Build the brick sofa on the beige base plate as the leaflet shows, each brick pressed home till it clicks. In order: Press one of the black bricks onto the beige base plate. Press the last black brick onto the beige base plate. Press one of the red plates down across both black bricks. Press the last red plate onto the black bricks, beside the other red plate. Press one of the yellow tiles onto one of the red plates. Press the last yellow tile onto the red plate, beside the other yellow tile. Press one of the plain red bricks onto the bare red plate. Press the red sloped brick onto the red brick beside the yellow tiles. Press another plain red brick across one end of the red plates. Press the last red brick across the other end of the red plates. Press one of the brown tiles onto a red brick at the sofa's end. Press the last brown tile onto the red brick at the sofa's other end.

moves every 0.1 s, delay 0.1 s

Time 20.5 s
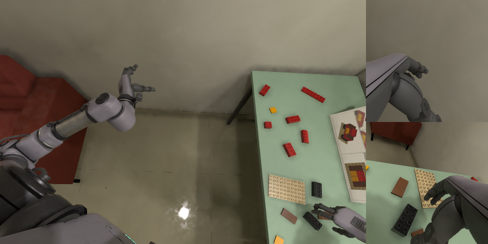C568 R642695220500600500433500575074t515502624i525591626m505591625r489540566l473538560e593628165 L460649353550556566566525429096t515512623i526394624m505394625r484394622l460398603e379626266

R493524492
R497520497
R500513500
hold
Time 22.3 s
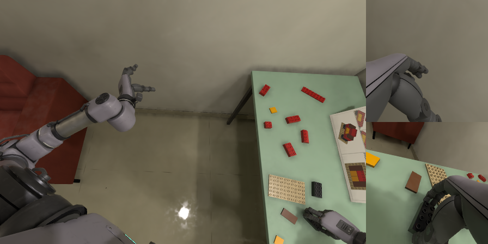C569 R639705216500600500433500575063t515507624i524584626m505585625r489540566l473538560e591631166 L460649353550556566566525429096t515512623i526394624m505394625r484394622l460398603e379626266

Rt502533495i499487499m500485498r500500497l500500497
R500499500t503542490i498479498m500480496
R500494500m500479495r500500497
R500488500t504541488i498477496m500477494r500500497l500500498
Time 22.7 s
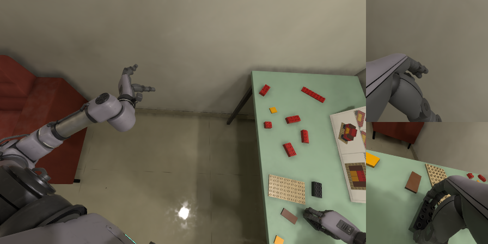C569 R639705216500600500434500575058t514512624i524584626m505584625r489540563l473538557e591631166 L460649353550556566566525429096t515512623i526394624m505394625r484394622l460398603e379626266

R500482500l500500498
R500478500r500500497l500500498
R500481500r500501497l500500498
R500487500
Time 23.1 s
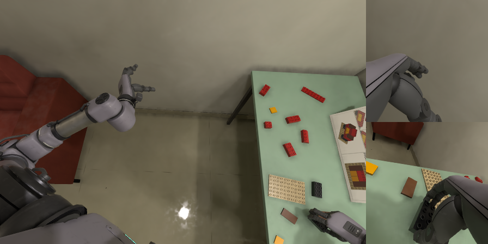C569 R639697216500600500433501575057t514511624i524584625m505584625r489540560l473538555e591629161 L460649353550556566566525429096t515512623i526394624m505394625r484394622l460398603e379626266

R499494500t505542488i498478497r500501498l500501498
R500498500
hold
Rr500501499l500501498
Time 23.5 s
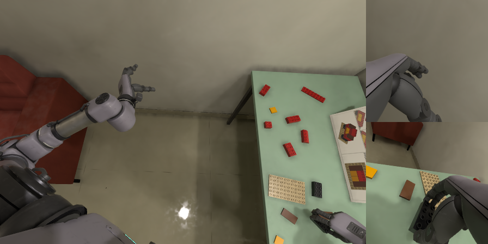C569 R639695216500600500434500575057t514511624i524584625m505584625r488541557l473539553e592627159 L460649353550556566566525429096t515512623i526394624m505394625r484394622l460398603e379626266

R499500501500502500500
R497499508500507500500
R495498516500515500500
R492497528500525500500
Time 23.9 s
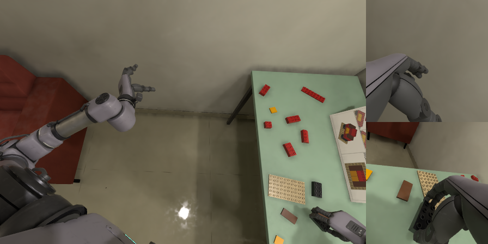C569 R638695218500600500439500579057t514511624i524584625m505584625r488542556l472540551e592628158 L460649353550556566566525429096t515512623i526394624m505394625r484394622l460398603e379626266

R489497536500533500500
R486498543500538500500
R486500545500539499500
R487504541500535499500
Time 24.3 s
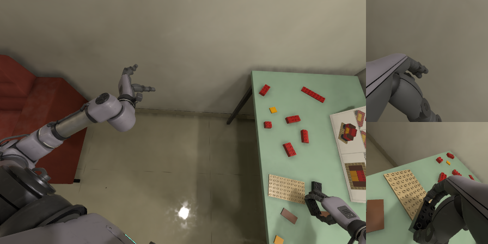C569 R634694234500600498484502599057t514512624i524584625m505584625r488542556l472540551e585633155 L460650353550556566566525429096t515512623i526394624m505394625r484394622l460398603e379626266

R490508533501529499500
R494512520501518499500
R498514509500508499500
R500510503
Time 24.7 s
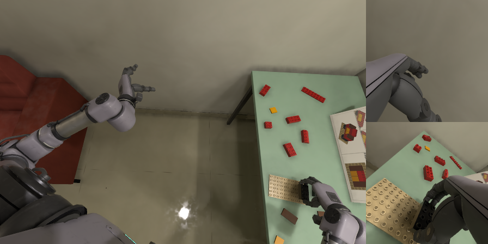C568 R630698245500600499519501598057t514512624i524584625m505584625r488542556l472540551e573644163 L459649353550556566566525429096t515512623i526394624m505394625r484394622l460398603e379626266

R500505501
hold
hold
R501503499500501499500
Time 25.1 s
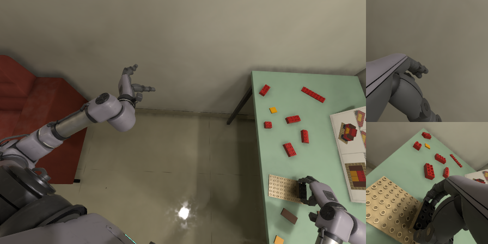C569 R630700246500600499520501598057t514512624i524584625m505584625r488542556l472540551e571645165 L460649353550556566566525429096t515512623i526394624m505394625r484394622l460398603e379626266

R501505499t506542488r500501499l500501500
R500507499
R500506500
R500505500
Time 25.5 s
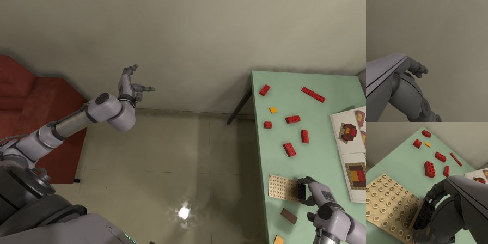C569 R630702245501600499521501598057t516511624i524584625m505583625r488543556l472540551e570645165 L460649353550556566566525429096t515512623i526394624m505394625r484394622l460398603e379626266

R500503500
R500503500
R500503500
hold
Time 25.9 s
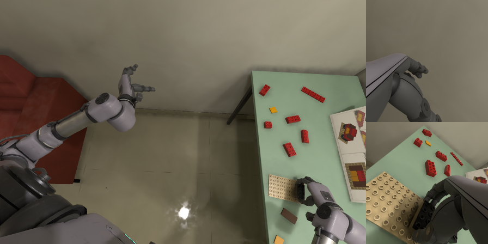C569 R630703245501600499521501598057t516511624i524584625m505583625r488543555l472540551e570646166 L460649353550556566566525429096t515512623i526394624m505394625r484394622l460398603e379626266

hold
R500500500
R500499500
R500499500500499500500
hold
R500500500
R500502500
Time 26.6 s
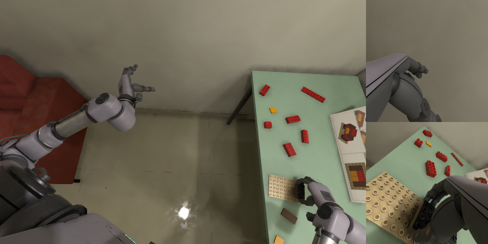C569 R630703245501600499520501598057t516511624i524584625m505583625r488543555l472540551e570646166 L460649353550556566566525429096t515512623i526394624m505394625r484394622l460398603e379626266

hold
R500502500
Rt503542488
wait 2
R498504499
R497508498
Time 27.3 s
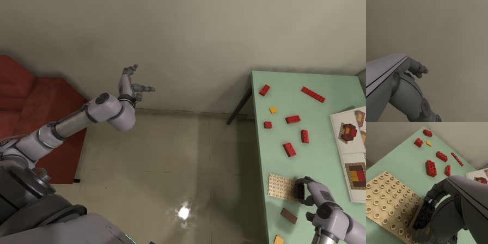C569 R630703245501600499520501598057t516511624i524584625m505583625r488543555l472540551e570646166 L460649353550556566566525429096t515512623i526394624m505394625r484394622l460398603e379626266

R496512497
R496514497
R495516496
R495516496
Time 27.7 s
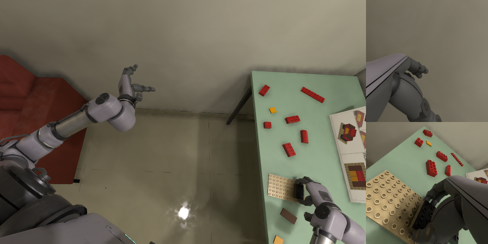C569 R630704246502600499520500598057t516511624i524583625m505583624r488543555l472540551e569646166 L460650353550556566566525429096t515512623i526394624m505394625r484394622l460398603e379626266

R494517495
R493518495t503543488i498479497m500480496
hold
hold
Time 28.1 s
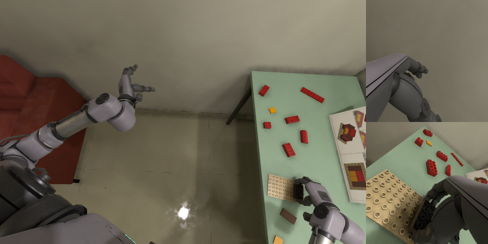C568 R630705246502600500520500598057t516510624i524583625m505582624r488543555l472540551e568646166 L460650353550556566566525429096t515512623i526394624m505394625r484394622l460398603e379626266

hold
R497509497499500501500t501523497i499490500m500490499
R499502499500500500500t501500500i500500501m500499500
R500502500t500499500i500501500m500501500
R500502500
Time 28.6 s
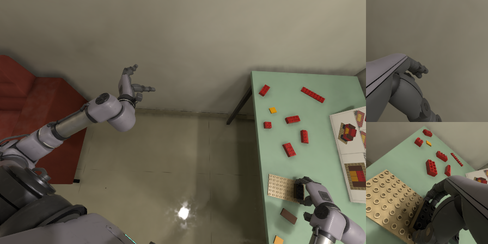C569 R630704246503600500520499598059t516510624i524584625m505583624r488543555l472540551e569646165 L460650353550556566566525429096t515512623i526394624m505394625r484394622l460398603e379626266

Rt499500500
Rt500500499i500501500m500501500
Rt500496500i500505500m500504500r500500501
Rt500492500i501509500m500509501r500498505l500498504
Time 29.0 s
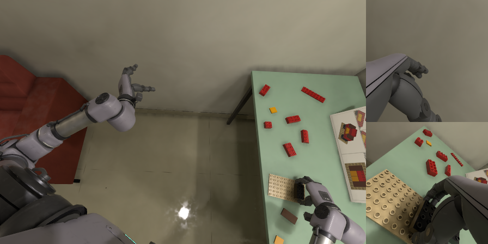C569 R630705246502600500520500598063t516507624i524585625m505585624r488543555l472540551e569646166 L460649353550556566566525429096t515512623i526394624m505394625r484394622l460398603e379626266

Rm500509501r500499505l500499504
Rt499498500i500503500m500504500r500499505l500499504
R500499500i500499500r500499505l500499504
R500492500i500497500m500498500r500499505l500499504
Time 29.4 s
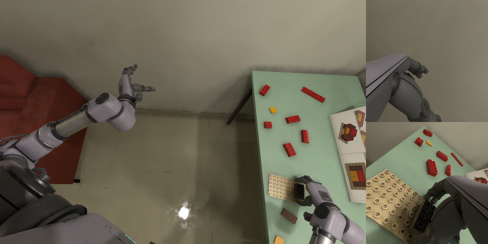C569 R630705246502600500520500598077t515501624i525593625m505593625r488542561l473539555e569646166 L460649353550556566566525429096t515512623i526394624m505394625r484394622l460398603e379626266

R501484500t500501500r500499504l500499503
R508479500i500499500l500499502
R516478500500501501500
R531482501500502501500
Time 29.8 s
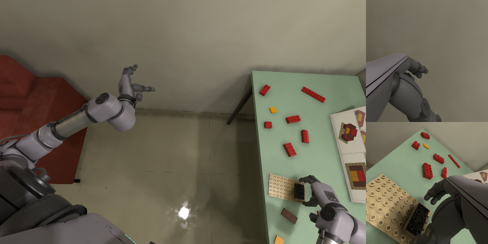C569 R632698246502600500520500598074t515502624i525591625m505591625r489540566l473537559e571645164 L459649353550556566566525429096t515512623i526394624m505394625r484394622l460398603e379626266

R544489502500503501500
R547494503500503501500
R543496502500502501500
R531499501
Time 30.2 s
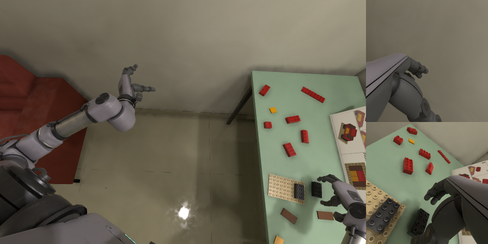C569 R650694247500600500524500597074t515502624i525591625m505591625r489540566l473537559e582639171 L460649353550556566566525429096t515512623i526394624m505394625r484394622l460398603e379626266

R521500500500501500500
R510501500
hold
hold
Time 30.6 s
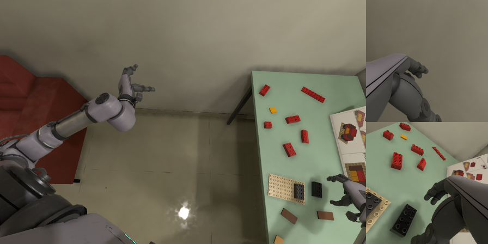C569 R658694247500600500525500597074t515502624i525591625m505591625r489540566l473537559e587635178 L460649353550556566566525429096t515512623i526394624m505394625r484394622l460398603e379626266

R492508501
R485516502
R484523502
R489523501
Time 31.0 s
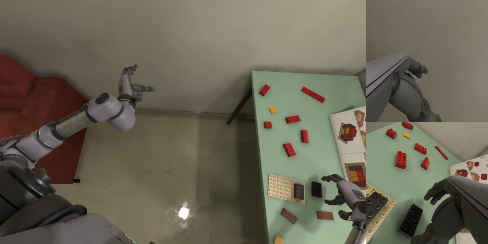C569 R654698247500600500525500597074t515502624i525591625m505591625r489540566l473537559e585637178 L460649353550556566566525429096t515512623i526394624m505394625r484394622l460398603e379626266

R495520501
R498514500
R500507500
hold
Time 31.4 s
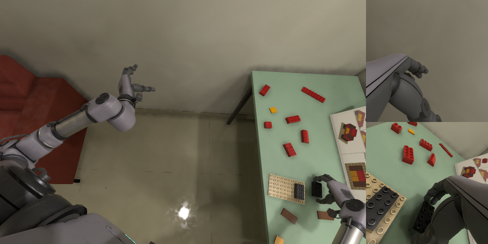C569 R652705248500600500525500597074t515502624i525591625m505591625r489540566l473537559e582639180 L460649353550556566566525429096t515512623i526394624m505394625r484394622l460398603e379626266

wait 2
Rt500506500i500496500m500496500
Rt500507500i499494500m500495500
Rt500507500m500495500
Rt500506500i499494500m500495500
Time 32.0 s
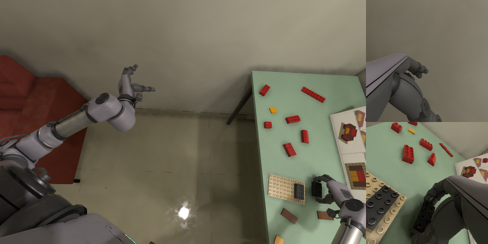C569 R652706248500600500525500597067t515506624i524587625m505588625r489540566l473537559e582639180 L460649353550556566566525429096t515512623i526394624m505394625r484394622l460398603e379626266

Rt500506500i499495500m500495500
Rt500501500i500499500m500495500
Rt501516499i500493500m500494499r500500499l500500499
Rt502532495i499486499m500487498r500500497l500500498
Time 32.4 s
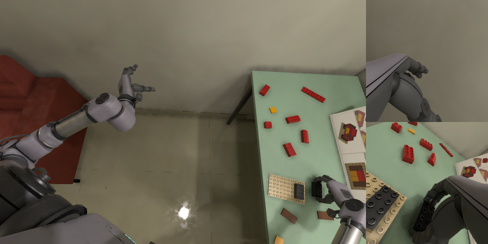C569 R652706248500600500525500597061t515508624i524584625m505584625r489540566l473537559e582639180 L460649353550556566566525429096t515512623i526394624m505394625r484394622l460398603e379626266

Rt504544489i498479497m500481495l500500497
Rr500500497
R500497500t504543488i498477496m500479494r500500497l500500498
R500491500l500500498
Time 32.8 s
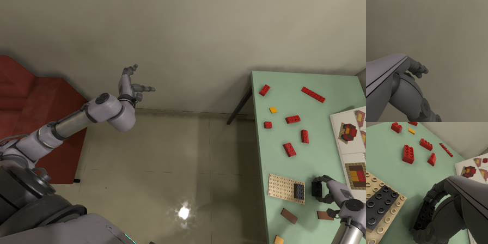C569 R652705248500600500525500597057t514512624i524584625m505584625r489540563l473537556e582639180 L460649353550556566566525429096t515512623i526394624m505394625r484394622l460398603e379626266

R500485500r500500497l500500498
R501480500
R501480500t506543488m500479495r500501497l500501498
R500484500
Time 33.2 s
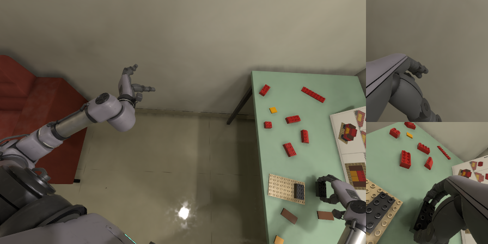C569 R652699248500600500525500597057t513511624i524583625m505584625r489540559l473537554e583639177 L460649353550556566566525429096t515512623i526394624m505394625r484394622l460398603e379626266

R499490500500500500500
Rr500501498l500501498
hold
hold
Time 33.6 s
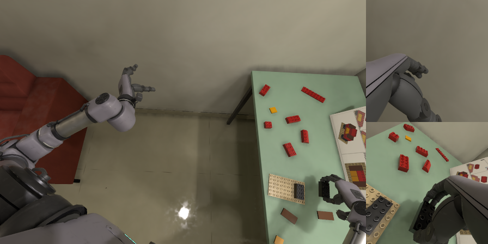C569 R652695248500600500525500597057t514511624i524583625m505584625r488542557l473539552e584638175 L460649353550556566566525429096t515512623i526394624m505394625r484394622l460398603e379626266

R489498501
R474497502r500501500l500501499
R455497503
R441496505500500501500
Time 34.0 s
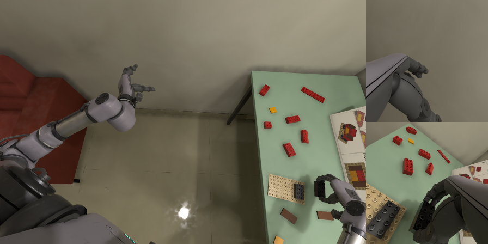C569 R645694248500600500525500597057t514511624i524583625m505584625r488543556l472540551e581640172 L460649353550556566566525429096t515512623i526394624m505394625r484394622l460398603e379626266

R433497506
R433501506499500501500
R440507505
R454513504
